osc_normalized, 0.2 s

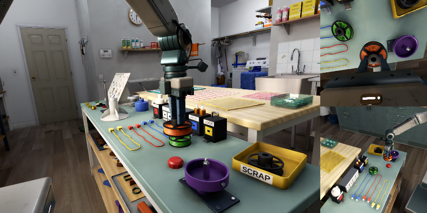R 523 179 149, 1 0 -100, 5 -100 0, 32. Base. Camera 291 -290 300, 35 91 -21, 93 -37 -6

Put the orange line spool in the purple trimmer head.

[0.000, -0.298, -0.001, -0.002, 0.003, 0.070, 0.60, 0.000, 0.000, 0.000]
